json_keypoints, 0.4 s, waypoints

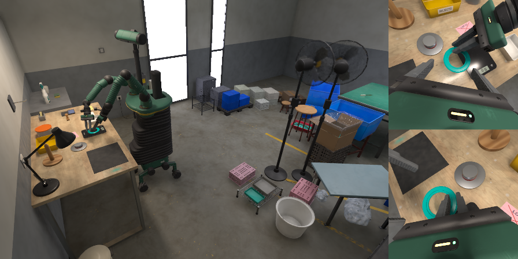R 630 144 989, 20 55 -81, 94 -33 0, 19. L 550 201 1041, 49 -33 -81, -57 -82 -1, 110. Base. Camera 623 2166 2080, -42 -74 -53, -87 50 0
{"right": {"points": [606.6, 77.7, 1085.9, 611.9, 150.6, 988.8, 648.2, 137.8, 988.8]}, "left": {"points": [491.4, 240.2, 1138.2, 512.4, 147.3, 1040.4, 587.1, 253.7, 1041.9]}, "base": [0.0, 0.0, 0.000]}

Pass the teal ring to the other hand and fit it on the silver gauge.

{"right": {"points": [622.3, 56.1, 1105.7, 632.8, 126.5, 1008.5, 652.4, 120.6, 1008.5]}, "left": {"points": [521.9, 206.3, 1125.6, 529.4, 113.1, 1026.2, 616.1, 210.0, 1027.0]}}
